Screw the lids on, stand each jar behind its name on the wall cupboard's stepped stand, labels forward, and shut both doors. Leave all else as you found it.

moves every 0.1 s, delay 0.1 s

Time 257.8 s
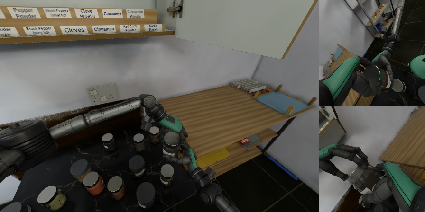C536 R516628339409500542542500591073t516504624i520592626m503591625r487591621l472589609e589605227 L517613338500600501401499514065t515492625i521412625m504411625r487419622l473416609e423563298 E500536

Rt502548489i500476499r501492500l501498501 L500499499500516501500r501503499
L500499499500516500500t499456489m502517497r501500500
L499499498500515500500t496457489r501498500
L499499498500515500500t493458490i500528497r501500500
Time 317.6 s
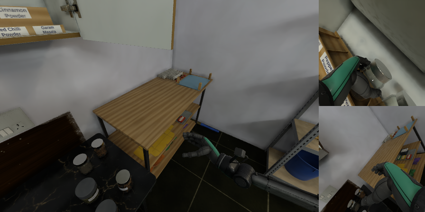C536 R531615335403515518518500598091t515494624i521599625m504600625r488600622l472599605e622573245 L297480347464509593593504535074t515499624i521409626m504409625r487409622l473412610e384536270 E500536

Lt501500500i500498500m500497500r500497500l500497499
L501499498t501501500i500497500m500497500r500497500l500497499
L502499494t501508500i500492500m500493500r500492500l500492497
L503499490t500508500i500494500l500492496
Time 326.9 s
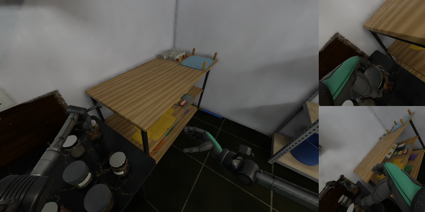C541 R531612326403515518518500598091t515494624i521599625m504600625r488600622l472599605e622572236 L397647377500600500561500421078t515499625i521407626m504405625r487405622l473412609e420592272 E500536

Lt500505500i500510500m500512500r500511500l500504500
Lt500500499i501500500m500503500r500506500l500498500
Lt500480499i500504500l500496500
Lt502462496i500514499m500504499
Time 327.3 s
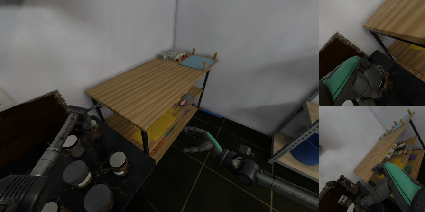C541 R531612326403515518518500598091t515494624i521599625m504600625r488600622l472599605e622572236 L397647377500600500561500421070t515499624i521413626m504414626r487415621l473415610e420592272 E500536

Lt503453491i499523498m500511498
Lt503457492i499525498m500514498
Lt503456489i499529496m500518497r500504500l500504500
hold
hold
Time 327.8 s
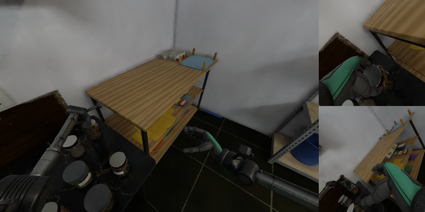C541 R531612326403515518518500598091t515494624i521599625m504600625r488600622l472599605e622572236 L397647376500600500561500421065t515492625i521412626m504412625r487416621l473414610e420592272 E500536

Lt503456489m501519497
R501500499t500498500i500503500m500502500r500502500l500502499 L500499500i499529496r501506500
R505504498500503500500t500493499i500508499m500508500r500508499l500506497 L500494500
R512509496500506501500t500493498i500507498m500508499r500508499l500507496 L500487500
R522515492501509502500i500504498 L500475500t502455489m501518497r500501500
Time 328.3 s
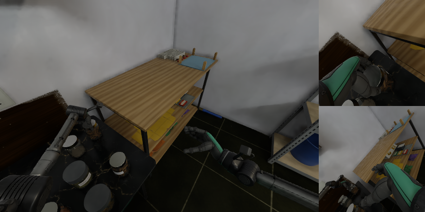C541 R531613326403515519519500598096t515490624i521604625m504603625r488603622l472602604e622572234 L397646376500600500561500421065t516493625i521412625m504413626r488420622l473416610e420592272 E500536

R531519489502512503500 L501465500
R536521487502513504500 L501454500
R535520487501512505500 L502449499
R528514490501509504500 L507448498500504500500r500503499
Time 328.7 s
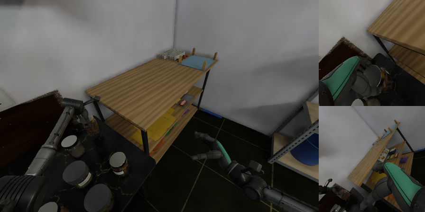C541 R543620323407511534534499594096t515486622i521604625m504608624r488608621l472607601e622573227 L397633376500600500561500421065t516493625i522412625m504412626r487419622l473416610e418591272 E500536

R518509493501505503500 L516452496500508500500
R509504496 L528457494500514500500
L539462491499519500500
L549470488499524500500
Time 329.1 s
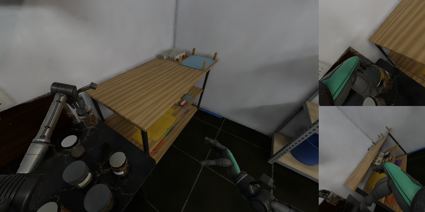C541 R552624320410507542542500591096t515486622i521604625m504608624r488608621l472607601e623572224 L403614375499600501553501415065t516493625i522412625m504413626r487420621l473416610e416589272 E500536

R500500500 L556476486500528499500e498504494
L561483484500530499500
L562487483499531500500
L563490482499532500500
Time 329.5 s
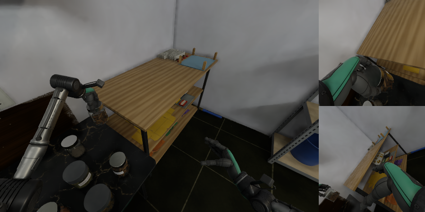C541 R552624320410507542542500591096t515486622i521604625m504608624r488608621l472607601e623572224 L425603369499600501518501402065t516493625i522412625m504412626r487420621l473416610e415591269 E500536

L562491482500532499500
L563493481500532499500
L563495480499532499500
L563497479499532499500
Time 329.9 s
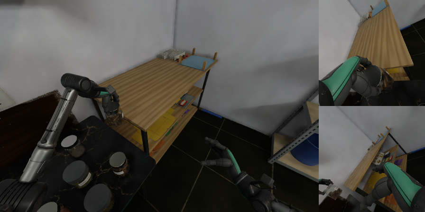C541 R552624320409507542542500591096t515486622i521604625m504608624r488608621l472607601e623571224 L450600361499600501473500404065t516493625i522412625m504413626r487420621l473416610e418593269 E500536

L562498478500533499500
L562500478500533499500
L562503478500532499500
L562507477499532499500
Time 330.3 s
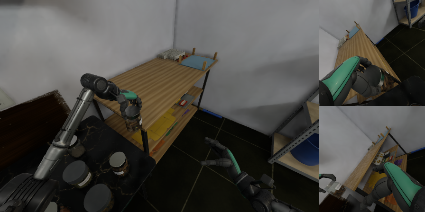C541 R552624320410507542542500591096t515486622i521604625m504608624r488608621l472607601e622572224 L475599352499600501433500426065t516493625i522412625m504413626r487420621l473416610e423593272 E500536

L561510476499533499500
L559513476499533499500
L559515476500532499500t501455489e523495512
L559516476500532499500e515486518
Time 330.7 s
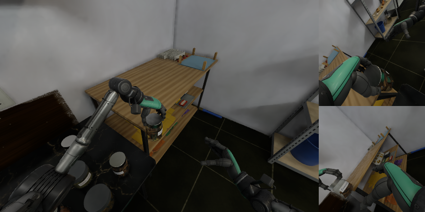C541 R552624320410507542542500591096t515486622i521604625m504608624r488608621l472607601e622572224 L500603343500600500407500464065t516493625i522412625m504412626r487420621l473416610e432592277 E500536

L556517476500532499500e511479523
L549517478500528499500e517483520
L542516481500524499500
L531511486500517499500
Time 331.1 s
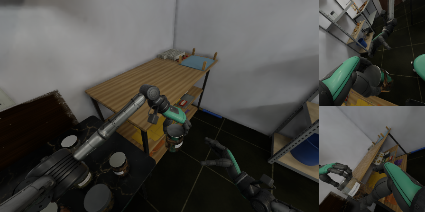C541 R552624320410507542542500591096t515486622i521604625m504608624r488608621l472607601e622572224 L523611333500600500400500508065t516493625i522412625m504412626r487419621l473416610e439586285 E500536

L520506491500511500500
L509502496500505500500
L503500498
hold
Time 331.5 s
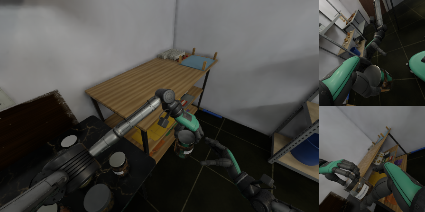C541 R552624320410507542542500591096t515486622i521604625m504608624r488608621l472607601e622571224 L532614328500600500403500526065t515493625i522412625m504412626r487419621l473416610e447585287 E500536

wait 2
L500499500
hold
R500497500 L500497500
R500492500e499495497 L500491500e501492499
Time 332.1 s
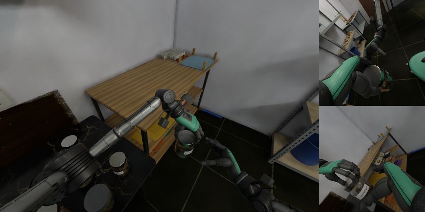C541 R552624320409507542542500591096t515486622i521604625m504608624r488608621l472607601e622571224 L532614328500600500403500526065t515493625i522413625m504412626r487419621l473416610e447585287 E500536

R500486500e497490495 L500484500e502484497
R499480499e496485494 L500478499e503477496
R500476498e498481494 L500475498e503475496
R500472499e499478494 L500470499e503474497
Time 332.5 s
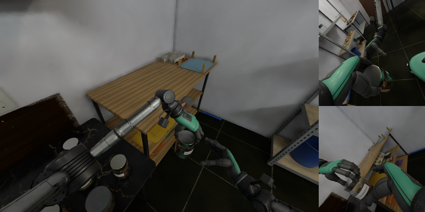C540 R552624322409507542542500591096t515486622i521604625m504608624r488608621l472607601e622573225 L532614330500600500403500526065t515493625i522413625m504412626r487419621l473416610e448584287 E500536

R500474500e499479495 L500473500e502475497
R500477500e498481496 L500478500e502476497
R500479500e498482497 L500480500e502477496
R500480500e497482498 L500479500e502477496
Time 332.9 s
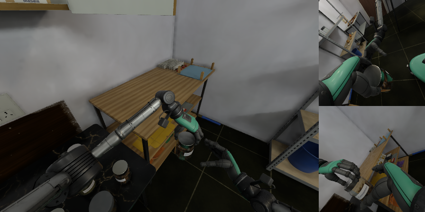C538 R552623325409507542542500591096t515486622i521604625m504608624r488608621l472607601e622574226 L532613333500600500403500526065t515493625i522413625m504412626r487419621l473416610e449584290 E500536

R500480499e498482498 L499479500e502477497
R500481499e498482498 L499479500e501477497
R500480500e498482498 L500479500e502477497
R499479500e498481498 L500478500e502477497
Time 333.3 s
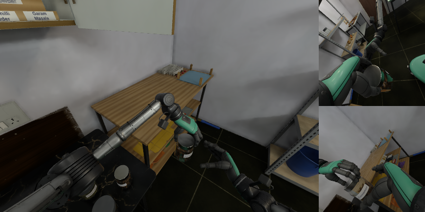C537 R552624327409507542542500591096t515486622i521604625m504608624r488608621l472607601e621576227 L532614336500600500403500526065t515493625i522413625m504412626r487419621l473416610e450584291 E500536

R500479500e498481498 L500478499e502477497
R500479499e498480498 L500478499e501477498
R500478499e499480498 L500478499e502477498
R500479500e498480498 L500479500e502478498
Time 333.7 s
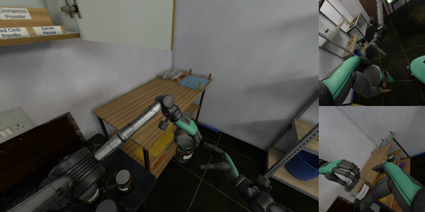C536 R552625329409507542542500591096t515486622i521604625m504608624r488608621l472607601e620577228 L532615337500600500403500526065t515493625i522413625m504412626r487419621l473416610e450584291 E500536

R500480500e498481498 L500479500e502478498
R500481500e498481499 L500480500e502479498
R499483499e497483499 L500483500e502480498
R499488500e497487499 L500488500e501485498
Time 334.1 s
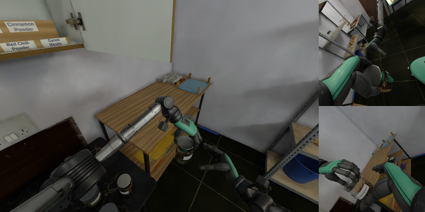C536 R552626330409507542542500591096t515486622i521604625m504608624r488608621l472607601e620578228 L532616338500600500403500526065t515493625i522413625m504412626r487419621l473416610e451584291 E500536

Re498494499 L500493500e501493498
hold
hold
L500498499
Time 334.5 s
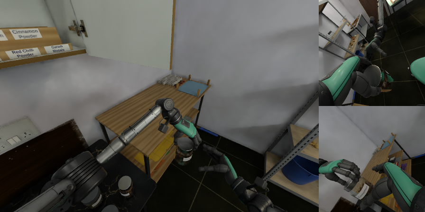C536 R552628330409507542542500591096t515486622i521604625m504608624r488608621l472607601e619580228 L532618339500600500403500526065t515493625i522413625m504412626r487419621l473416610e452585291 E500536

R500498499
hold
hold
hold
hold
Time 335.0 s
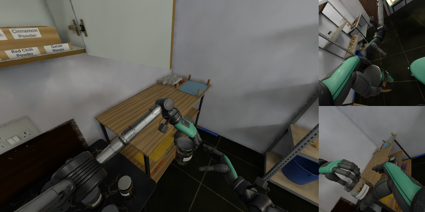C536 R552627330409507542542500591096t515486622i521605625m504608624r488608621l472607601e619580228 L532618339500600500403500526065t515493625i522413625m504412626r487419621l473416610e452585291 E500536

hold
hold
R500499500
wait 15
R495500502 L500498500500498500500
R490500504500501500500 L500498500500495500500
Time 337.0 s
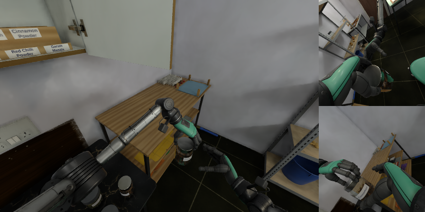C536 R552627330409507542542500591096t515486622i521605624m504608624r488608621l472607601e619580228 L532618339500600500403500526065t515493625i522413625m504412626r487419621l473416610e452585291 E500536

R482500508 L499499500500493500500
R476500511 L499499500500491500500
R473501512 L500499500500491500500
R474500512 L500498500500491499500
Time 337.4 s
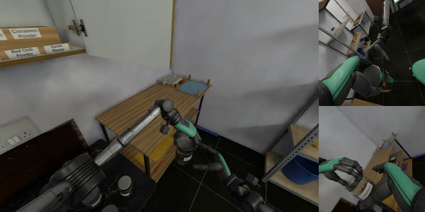C536 R545628333410507543543500590096t515486622i521605624m504608624r488608621l472607601e614586228 L532617339500600500401500517065t515493625i522413625m504412626r487419621l473416610e450587290 E500536

R476500511 L500499499500493500500
R479500510 L500499499500495500500
R485500507
R490499504 L500499500500499500500
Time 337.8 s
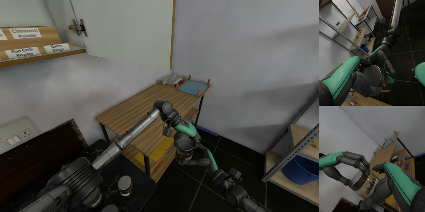C536 R536628337410507543543500590096t515486622i521605624m504608624r488608621l472607601e607593230 L532617338500600500400500507065t515493625i522413625m504412626r487419621l473416610e449588288 E500536

R495499502
hold
hold
Li498529496r501503500
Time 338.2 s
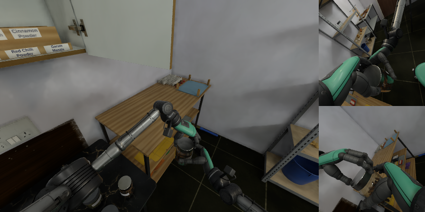C536 R532628339410507543543500590096t515486622i521605624m504608624r488608621l472607601e605596230 L532618339500600500400500505065t515493625i522413625m504412626r487419621l473416610e449589288 E500536

Rt500502501i500496501m500497501r500497501l500496502
Rt500508502i500491501m500492501r500492501l500492505
Rt500512502i500489501m500488501r500488501l500491505
Ri500492499m500488500r500488500l500495503
Rt500510500i500491499m500488500r500489500l500495502
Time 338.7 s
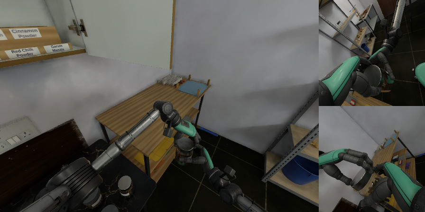C536 R532628339410507543543500590089t515494624i521595626m504600625r488600622l472599605e605596230 L532618339500600500400500505065t515493625i521412625m504412626r488419621l473416610e449589288 E500536

Rt500502500i500491500m500488500r500489500l500493503
Rt500509501i500497500m501500500r500496500
Rt501528501i500489501m501498500
Rt502547495i500481499m500494499r500497500
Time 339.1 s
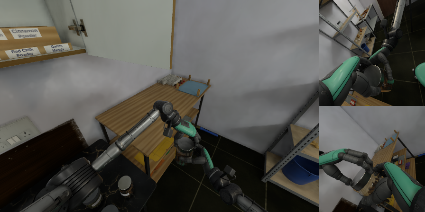C536 R532628339410507543543500590078t515497624i521590625m504589625r488588622l472592608e605596230 L533618338500600500400500505065t516493625i521412625m504413626r488419621l473416610e449589288 E500536

Rt503548493i499476499m500490499r500494500
Rt503547492i499473498m500486499r500493500l500499500
Ri499472498l500498500
hold
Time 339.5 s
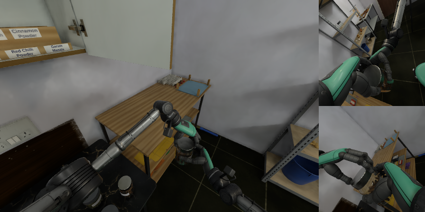C536 R532628339410507543543500590074t515502625i521592625m504591625r488590622l472590609e605596230 L533618339500600500400500505065t515493625i521412625m504412626r488419621l473416610e449589288 E500536

Rt502546492
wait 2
B500500503
B500501508
B500501515
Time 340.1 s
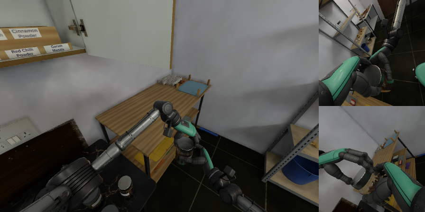C536 R532628339410507543543500590074t515502625i521591625m504591625r487590622l472589609e605596230 L533618339500600500400500505065t515493625i521412625m504412626r488419621l473416610e449589288 E500536

B500501521
B500502527
B500503532
B500503538
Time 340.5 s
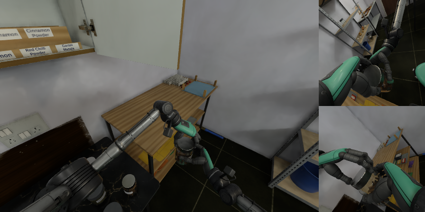C536 R532628339410507543543500590074t515502625i521591625m504591625r487590622l472589609e605596230 L533618339500600500400500505065t515493625i521412625m504412626r488419621l473416610e449589288 E500536

B500503544
B500503549
B500504554
B500504559
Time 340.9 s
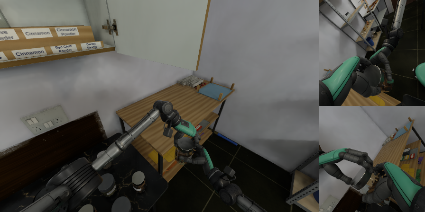C536 R532628339410507543543500590074t515502625i521591625m504591625r487590622l472589609e605596230 L533618339500600500400500505065t515493625i521412625m504412626r488419621l473416610e449589288 E500536

B500505564
B500505568
B499505572
B499505576
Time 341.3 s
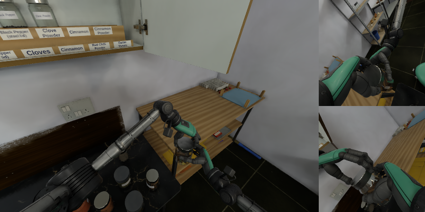C536 R532628339410507543543500590074t515502625i521591625m504591625r487590622l472589609e605596230 L532618339500600500400500505065t515493625i521412625m504412626r488419621l473416610e449589288 E500536

B500506579
Rt501546492i500472498m500487498r501492500 B500506581
B500506584
B499506586
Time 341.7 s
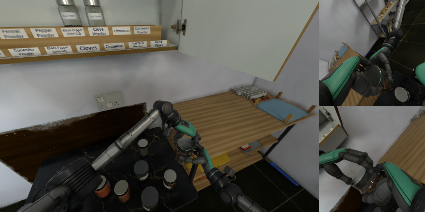C536 R532628339410507543543500590074t515502625i521591625m504591625r488590622l472589609e605596230 L532617339500600500400500505065t515493625i521412625m504412626r488419621l473416610e449589288 E500535

B500506588
B499506589
B500506590
B500507590
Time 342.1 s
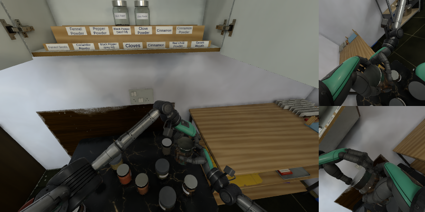C536 R532628339410507543543500590074t515502625i521591625m504591625r488590622l472589609e605596230 L533618339500600500400500505065t515493625i521412625m504412626r488419621l473416610e449589288 E500536

B500507590
B499507589
B499506588
B500506587
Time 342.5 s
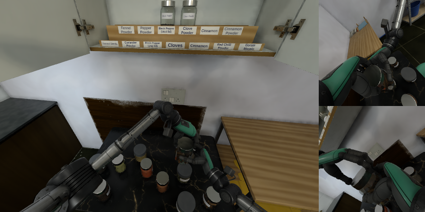C536 R532628339410507543543500590074t515502625i521591625m504591625r488590622l472589609e605596230 L533618339500600500400500505065t515493625i521412625m504412626r488419621l473416610e449589288 E500536

L500498498 B500506586
B500506583
B499506581
B500505578
